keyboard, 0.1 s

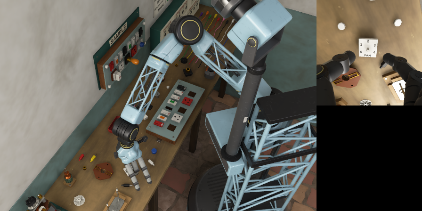R -123 1475 866, 0 100 0, 55 0 -84, 54, tips 0 -40 175, 30 125 157, 0 38 178, -30 125 157. Camera 2347, 1 77 64, 100 -1 0

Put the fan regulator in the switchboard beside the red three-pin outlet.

> f6 w1
